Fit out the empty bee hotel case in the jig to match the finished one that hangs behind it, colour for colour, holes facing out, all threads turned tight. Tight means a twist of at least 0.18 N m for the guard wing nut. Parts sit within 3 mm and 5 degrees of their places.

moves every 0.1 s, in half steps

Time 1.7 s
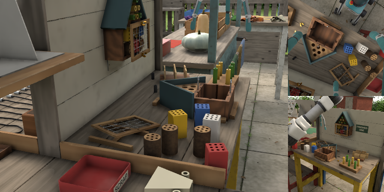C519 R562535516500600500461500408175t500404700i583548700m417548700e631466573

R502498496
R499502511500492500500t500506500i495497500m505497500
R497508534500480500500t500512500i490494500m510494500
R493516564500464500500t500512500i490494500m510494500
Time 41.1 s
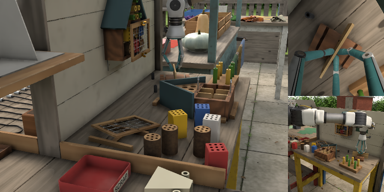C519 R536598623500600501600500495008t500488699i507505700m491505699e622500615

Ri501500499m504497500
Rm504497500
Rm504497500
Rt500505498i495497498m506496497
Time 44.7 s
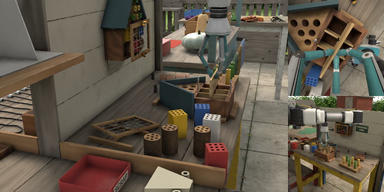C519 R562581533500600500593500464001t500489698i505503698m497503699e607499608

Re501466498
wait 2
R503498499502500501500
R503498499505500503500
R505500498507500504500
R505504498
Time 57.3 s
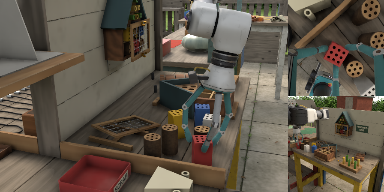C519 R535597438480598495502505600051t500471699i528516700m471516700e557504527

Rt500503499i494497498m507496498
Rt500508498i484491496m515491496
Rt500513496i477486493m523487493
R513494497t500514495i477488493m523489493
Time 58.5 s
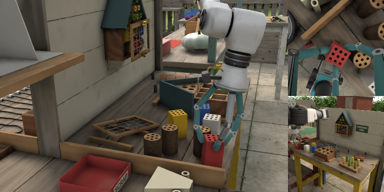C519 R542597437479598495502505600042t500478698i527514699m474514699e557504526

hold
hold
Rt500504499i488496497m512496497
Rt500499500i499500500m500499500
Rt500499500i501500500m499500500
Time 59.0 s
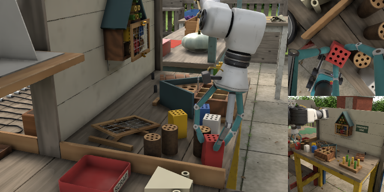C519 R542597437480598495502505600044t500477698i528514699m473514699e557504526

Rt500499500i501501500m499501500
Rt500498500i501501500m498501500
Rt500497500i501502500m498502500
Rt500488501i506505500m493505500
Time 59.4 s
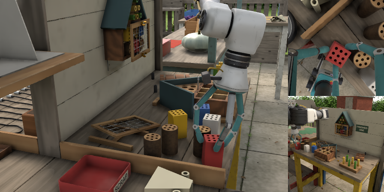C519 R542597437480598495502505600048t500475698i530515699m471515699e557504526

Rt500486501i508506500m492506500
Rt500489501i506504500m495504501
Ri501501500
Rt500498500i499500500
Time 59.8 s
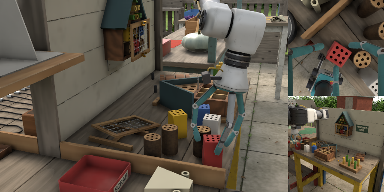C519 R542597437480598495502505600070t500459699i537521700m464521700e557504526

Rt500499500
R504486497
R505464498
R505448498501500494500
R499442497505500480500
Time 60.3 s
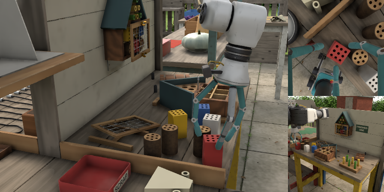C519 R542594437480598495502505600070t500459699i536521700m464521700e557502527

R493452496508500470500
R489468495508500466500
R492484494507500472500
R495492496504500482500
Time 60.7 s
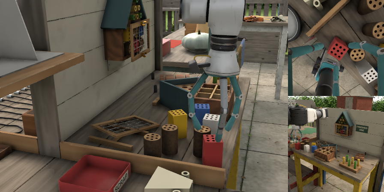C519 R542588437497600500502501600070t500459699i536521700m464521700e557502525

hold
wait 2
R503498499
hold
R502508501500504500500
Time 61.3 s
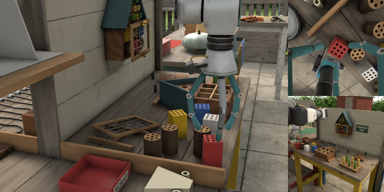C519 R542588437500600500502500600070t500459699i536521700m464521700e556502524

R499524506500512500500
R498538508500514500500
R496546507500512500500
R499538502
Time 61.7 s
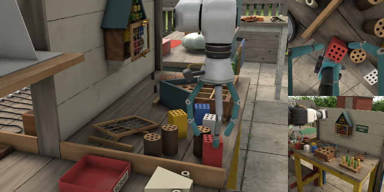C519 R541593438500600500509500600070t500459699i536521700m464521700e557505524

R500524500
hold
hold
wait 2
Rt500505500i495498500m505497500
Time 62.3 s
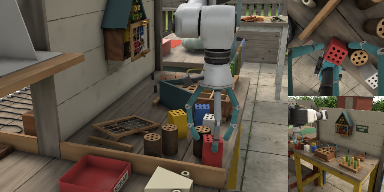C519 R541596438500600500509500600070t500459699i536521700m464521700e557507524

hold
Rt500505500i496498500m505497500
Rt500504500i496497500m505497500
Rt500504500i496497500m505497500
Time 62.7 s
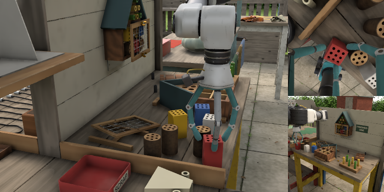C519 R541596438500600500509500600059t500465699i532518700m469518700e557507524

Rt500505500i496497500m505497499
Rt500504500i495498500m505497499
Rt500504500i499500500m501500500
Rt500504500
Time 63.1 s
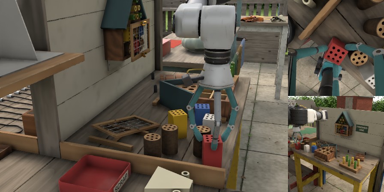C519 R541596438500600500509500600050t500471699i528516700m472515700e557507524

Rt500500501
Rt500505499i490495498m510495498
Rt500511497i482490495m518490495
Rt500516495i477487493m523487493
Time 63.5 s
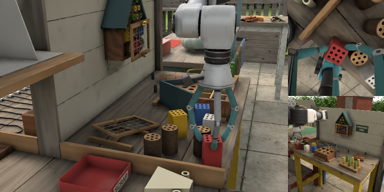C519 R541596438500600500509500600046t500473699i527515700m474515700e557507524

hold
R504486497i477490493
R504464497t500511497m523490493
R504430497
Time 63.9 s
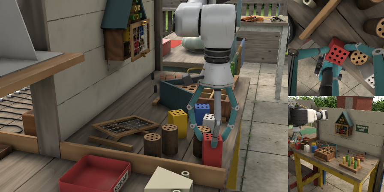C519 R541594438500600500509500600043t500476698i527514699m474513699e557506524

R503396499m523491493
R504368500e499426511
R505350503
R510350521500502500500i476491493m524491492
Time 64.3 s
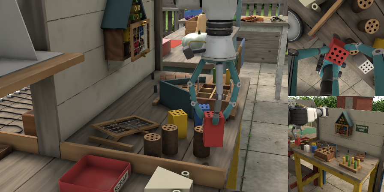C519 R541577438500600500509500600043t500476698i527514699m474513699e557496526

R518364549500504500500
R527396587500508500500
R537436620500510500500i475492493m524492493
R542468641501512498500
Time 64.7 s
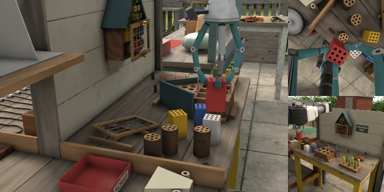C519 R544560446499600499512501599043t500476698i527514699m474513699e558487537

R546488652503514499500
R548496653503514499500
R549498653503514499500t500510498i476492493m524493493
R549498653501514498500e573504652
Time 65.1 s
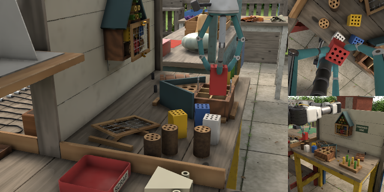C519 R551558473499600500520501598043t500477698i527514699m474514699e565487561

R549498653501512498500
R549498653501512498500
R549498653501512498500
R548498653503514499500t500508498i475493493m524493493
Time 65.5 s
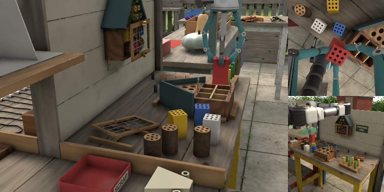C519 R559558497499600499526501596043t500477698i527514699m474514699e579488584

R548498653503514499500
R548508648503514499500
R545528640501512498500e646526607
R538556612501510498500
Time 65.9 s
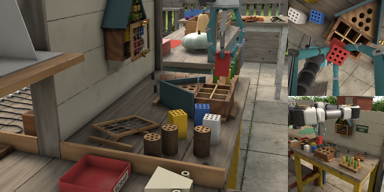C519 R566559521499600500534501594043t500477698i527515699m474514699e600492603

R525584572
R513592533
R505582509
R502556501t500507499i475493493m525494493
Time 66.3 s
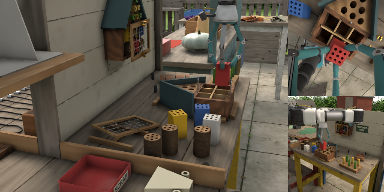C519 R568572531500600500536500593043t500477698i527515699m474514699e609496609

R503530499
hold
Ri474494493
R502498496t500506498
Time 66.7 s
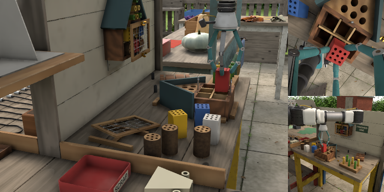C519 R569576531500600500536500593043t500477699i527515699m474515699e609498609

Rm526494493
hold
hold
hold
R499498493503502499500
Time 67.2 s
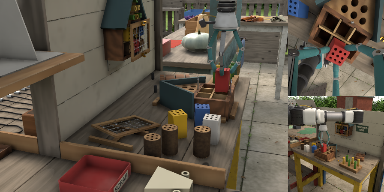C519 R568576531500600500536500593043t500477698i527515699m474515699e609498609

R497500487505502498500t500505499
R497504487506502496500
R498508490
R500510496
